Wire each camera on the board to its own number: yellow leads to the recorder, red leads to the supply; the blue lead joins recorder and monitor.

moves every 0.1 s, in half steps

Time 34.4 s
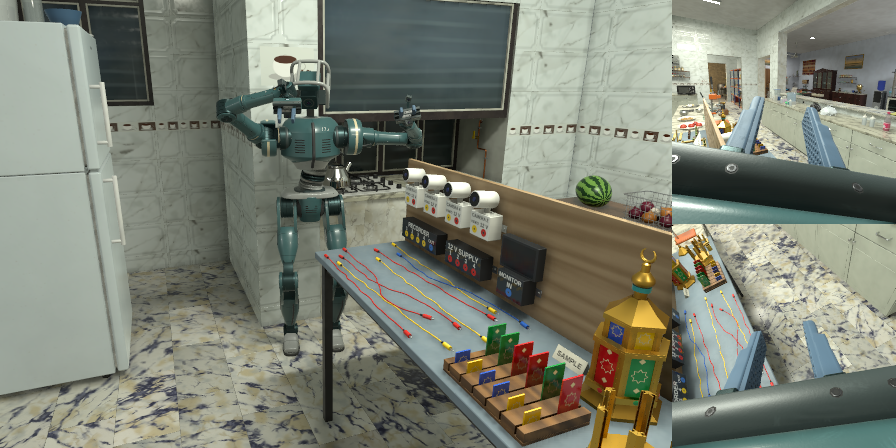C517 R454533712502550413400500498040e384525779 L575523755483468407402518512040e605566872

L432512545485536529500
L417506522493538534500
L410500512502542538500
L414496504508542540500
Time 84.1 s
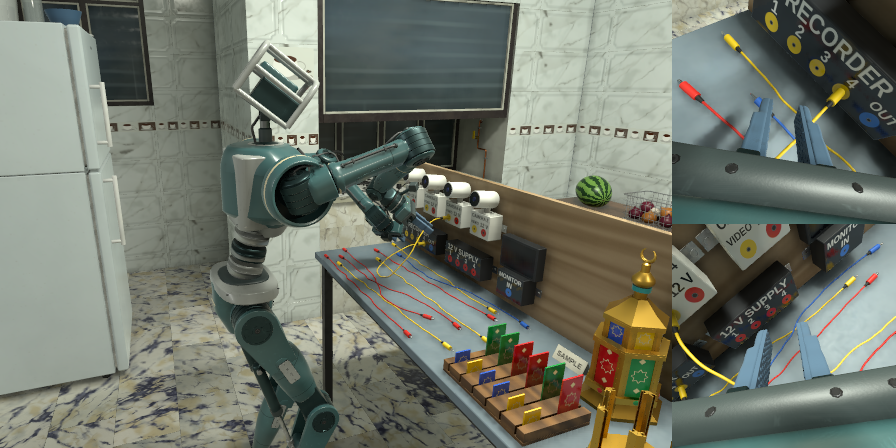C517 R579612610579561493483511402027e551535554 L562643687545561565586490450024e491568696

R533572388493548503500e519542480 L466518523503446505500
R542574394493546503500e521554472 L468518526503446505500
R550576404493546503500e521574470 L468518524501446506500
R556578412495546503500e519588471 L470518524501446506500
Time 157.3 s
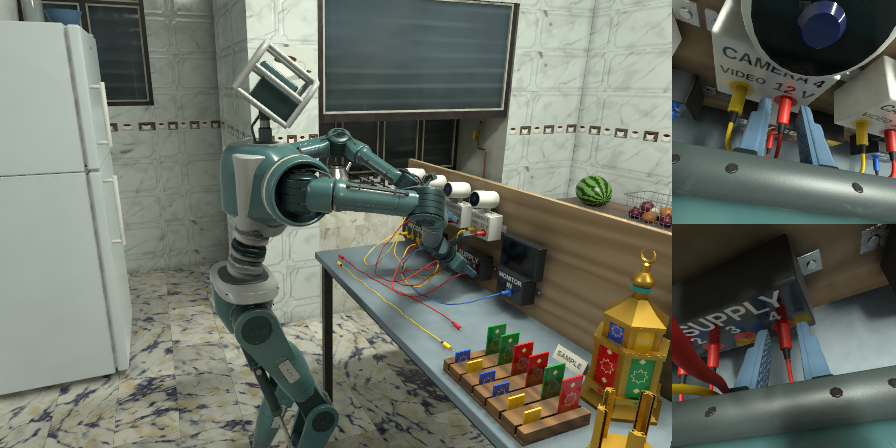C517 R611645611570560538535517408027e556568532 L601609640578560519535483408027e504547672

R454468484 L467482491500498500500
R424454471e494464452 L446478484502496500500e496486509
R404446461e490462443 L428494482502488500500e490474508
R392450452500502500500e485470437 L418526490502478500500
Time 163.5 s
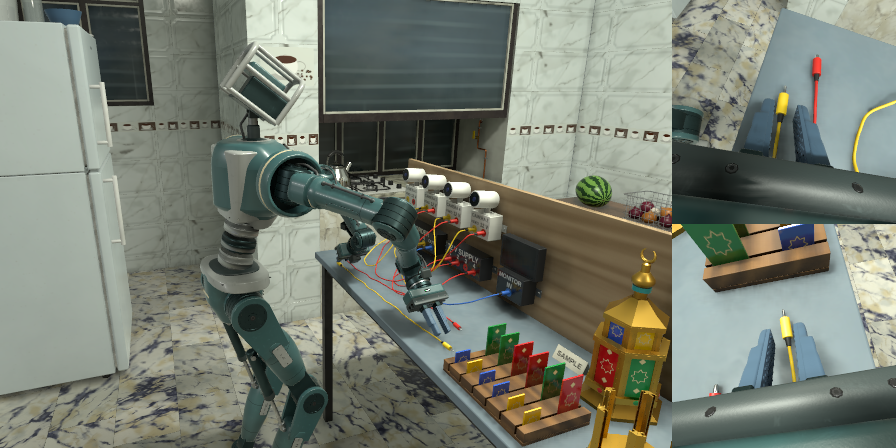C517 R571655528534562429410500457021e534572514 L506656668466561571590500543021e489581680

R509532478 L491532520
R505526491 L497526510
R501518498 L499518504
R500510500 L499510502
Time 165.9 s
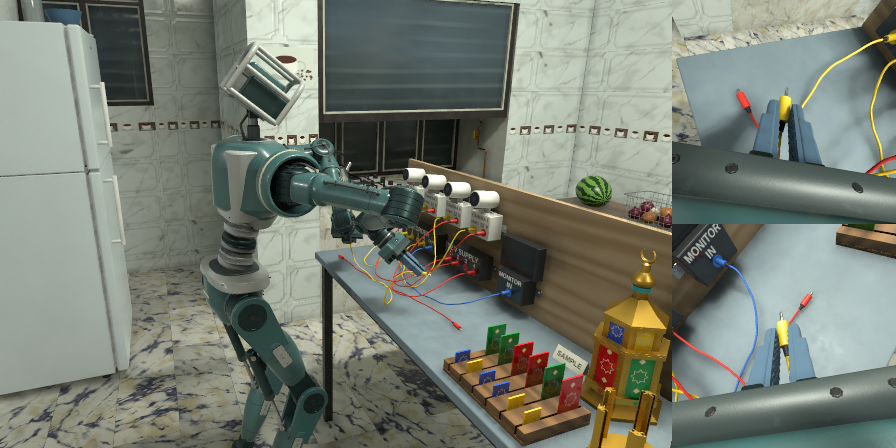C517 R562629574573561470458506410010e540566521 L519639679522561576597495475011e488558691

R473480630503474499500 L558452555497542495500
R473482630504474499500 L560452555497540495500e459450560
R471484629504474499500 L562452556499540496500e445476579
R473484630504474499500 L562454556499540496500e434492588
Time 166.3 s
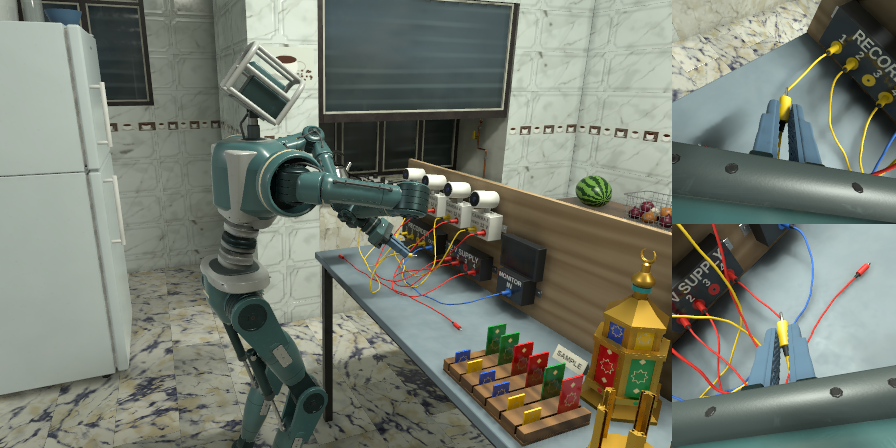C517 R556625602578561486476508403010e549568545 L532629691546561564585492447011e479548704

R472486632503474499500 L563454558497542495500e427494583
R472488632503474499500 L562454556497542495500e426490573
R474492632504474499500 L560456553497540495500e426496564
R474494632506474500500 L560456553497540497500e433492550
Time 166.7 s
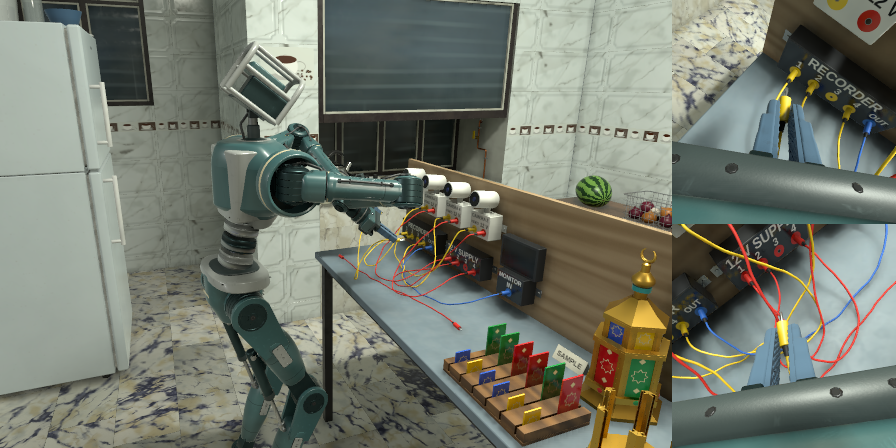C517 R551622631579561502494511401010e550568569 L545619703565561546565487425011e464547720

R476496631506472500500 L557460550497540497500
R478500632504472499500 L555462543495540496500
R482506633504472499500 L555468537496536499500e469502519
R486516632504470501500 L552474534496530499500e484508512
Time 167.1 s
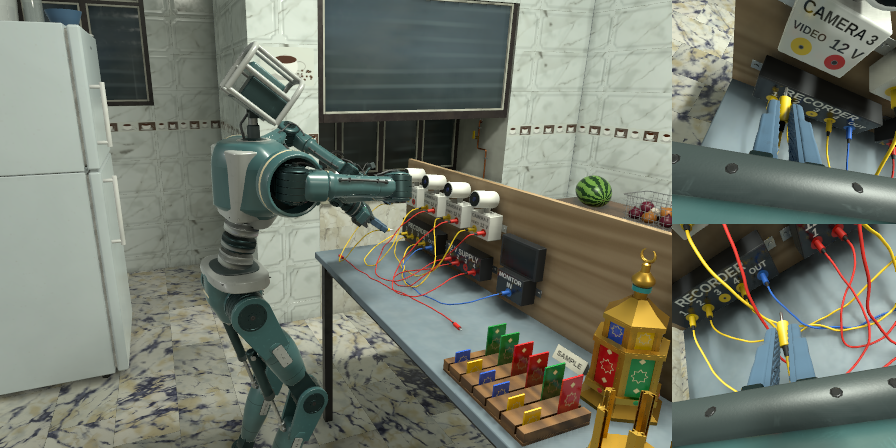C517 R546623660577560520514514402010e546569587 L557611713576560525542484410011e454545726

R499536626506468502500 L544484525496520499500
R515556614506470502500 L535492516499510497500
R541568595504476499500 L523498506
R562568575504482499500 L511500504
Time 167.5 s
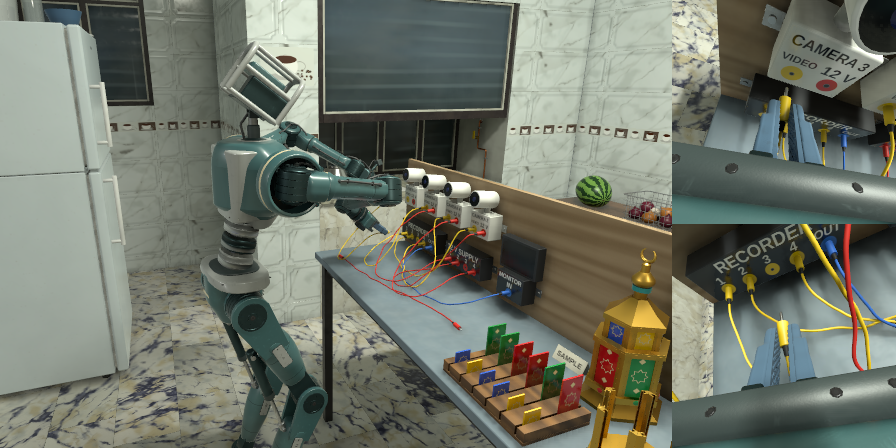C517 R551635683572560535532516407010e540574598 L564610716578560519535483408011e455545726

R579562555 L506500502
R584552538
R577538527
R569524520e487510515
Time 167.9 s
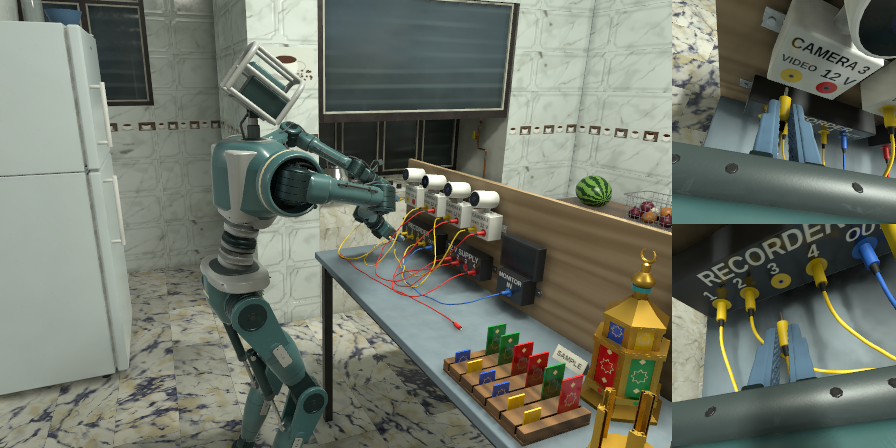C517 R567645691570560538535517408010e536581602 L564610716578560519535483408011e456545725

R549512512e492502510
R530504505
R514502502
hold
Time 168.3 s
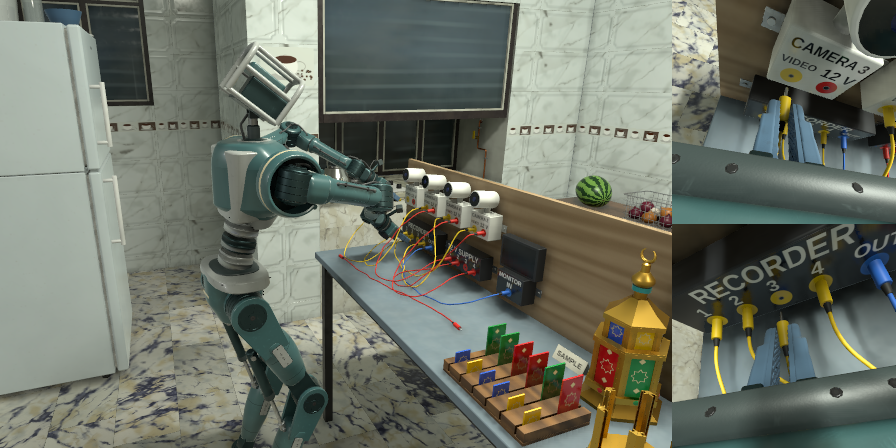C517 R572646693571560538535517408010e534581604 L564610716578560519535483408011e456545725

hold
hold
R501500498
R503500499
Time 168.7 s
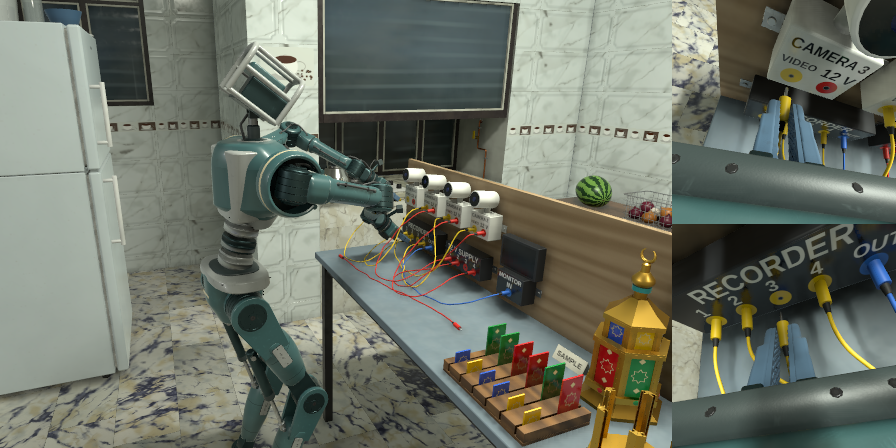C517 R572646693571560538535517408010e534581604 L564610716578560519535483408011e456545725

R508502501 L506500500499500502500
R516502501499498502500 L515498501
R518502504 L516498503
R518500504 L514500502
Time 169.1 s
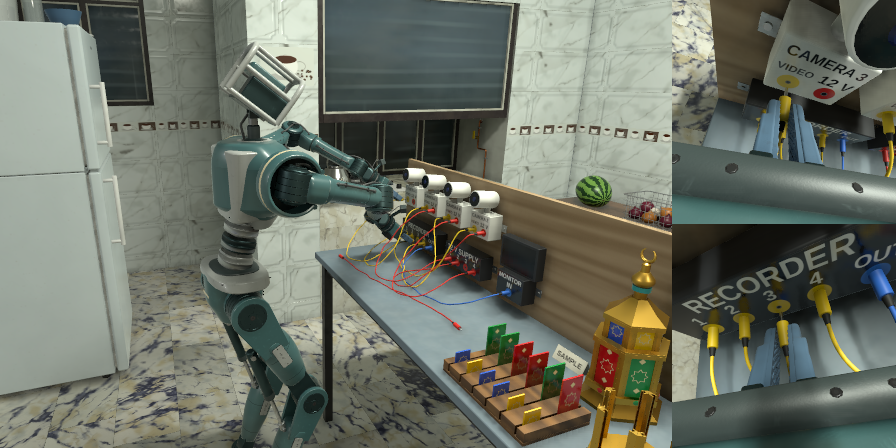C517 R576646693570561538535517408010e534581604 L567609716578560519535483408011e458544724

R513502506 L513500504
R515502505 L515500507501500503500e510506495
R517500506 L517500507e509512497
R518498504 L517498507
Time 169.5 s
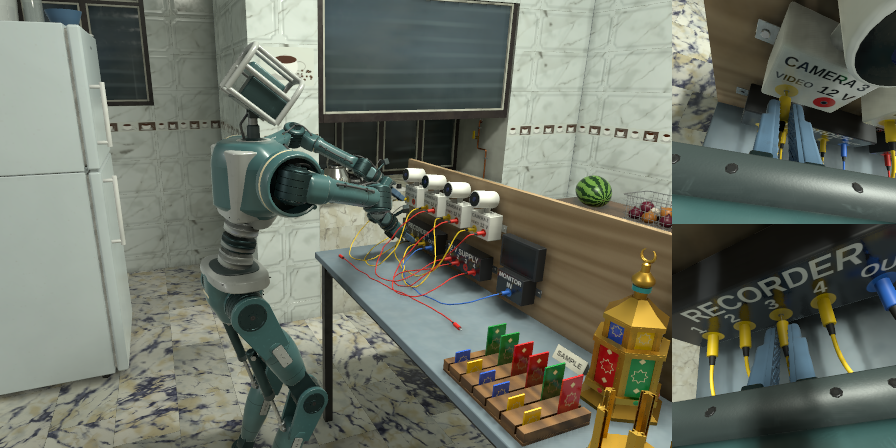C517 R578646694569561538536517408010e533582605 L570610717577561518535484408011e460546723

R522496503499500496500 L518498510501500498500
R527494502 L519498513501500496500
R527494502 L517496512
R530494505 L519496513501498496500
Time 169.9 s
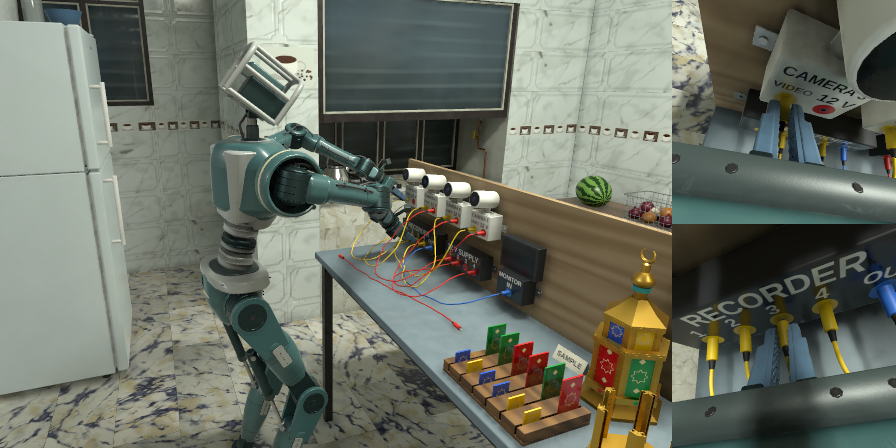C517 R579646695569562538536517408010e533582606 L571610718577561518535483408011e462546722

R530496505502502494500 L517498514
R532498506 L517500514
R528496503 L517498512
R523494501 L518494510
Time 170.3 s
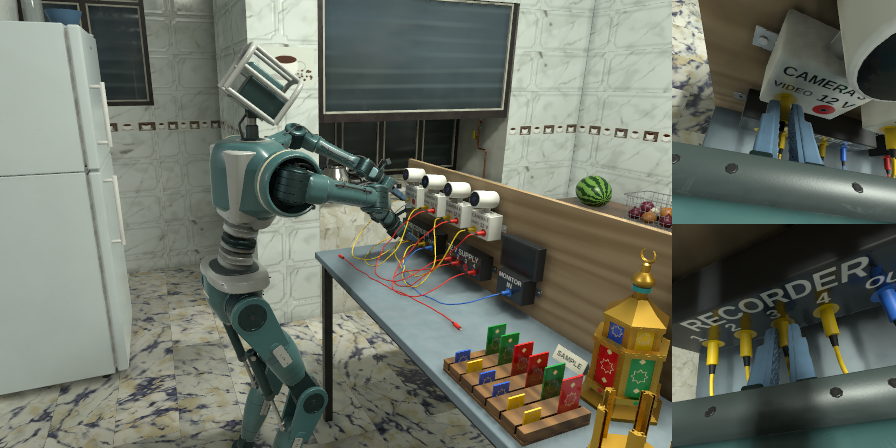C517 R580646695569561538536517408011e532582607 L571610718577561518535483408011e462547721

R515496501 L510496508501498498500
R508500501501502498500 L505498504
R506500500 L503498503
hold
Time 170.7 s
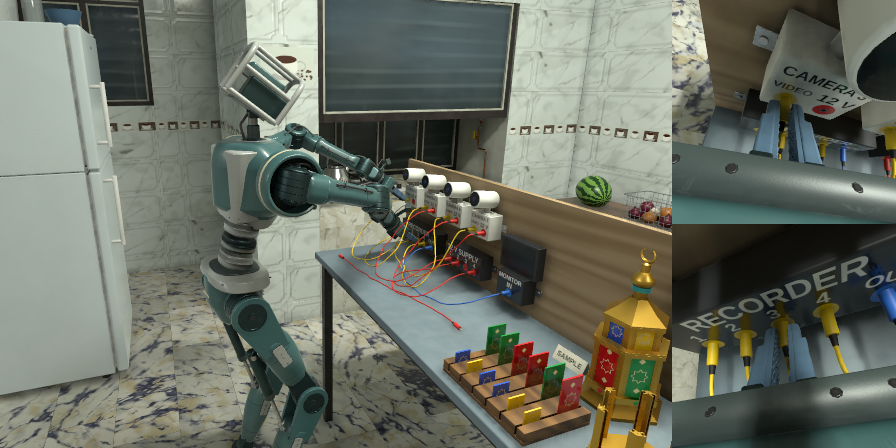C517 R580646695570561538536517408010e532582606 L571610718577561518535483408011e462547722

hold
R506500500500500500517
hold
hold
hold
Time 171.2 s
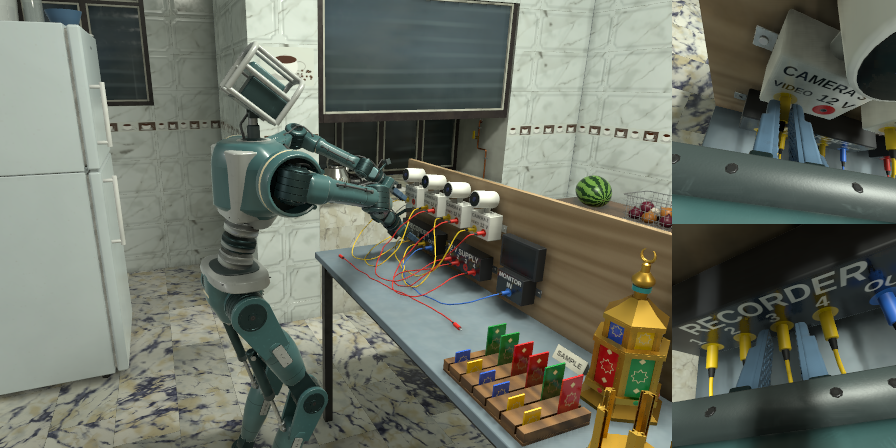C517 R581646695570561538536517408027e532582607 L571610718577561518535483408011e462547722

R498500499
R487490494
R472478489
R444462478
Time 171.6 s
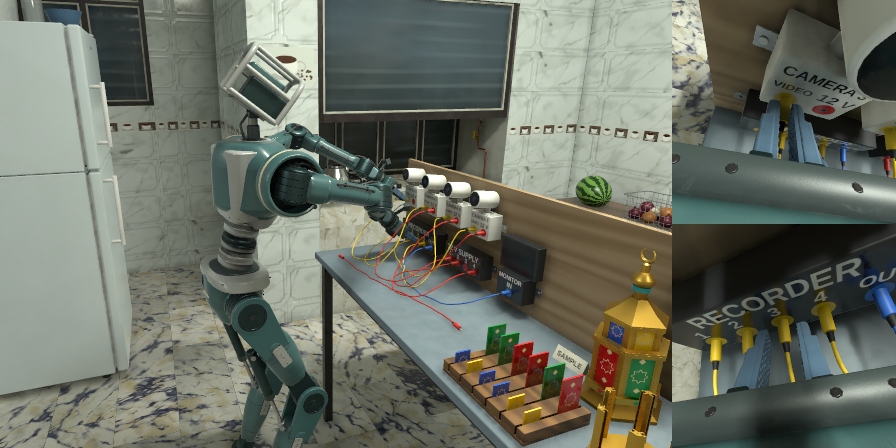C517 R578644694570561538536517408027e534580604 L571610718577561518535483408011e462547722

R418452467e532462466
R400450457500502500500e527462469
R398454446498506499500e519466479
R422450424498520499500
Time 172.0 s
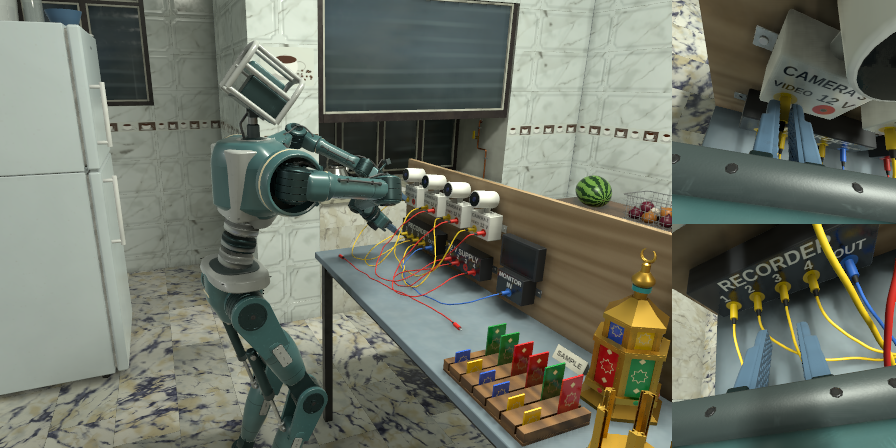C517 R558633685571560537534517408027e540573598 L571610718577561518535483408011e462547722

R453448399496534501500 L503498503500500500516
R487454378494544500500
R513468370494550500497 L500498500
R529486364494552500500 L485492493502498501500
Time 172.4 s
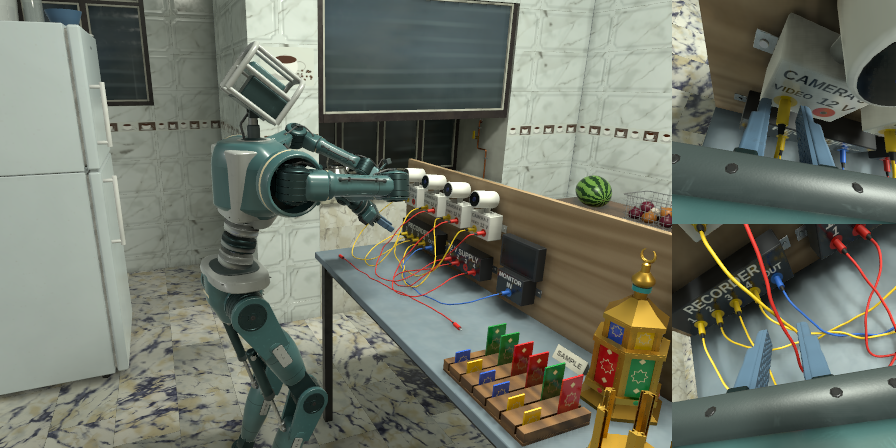C517 R553623661578561513506514401025e545569590 L572609718577561518535483408027e462546722

R536500364494550500500e521500442 L470482488502494501500
R539510366494548500500e518486445 L447486474502480501500
R541514366493548502500e517456447 L432500463502466501500
R543518367495548503500e514448450 L435524462504452501500
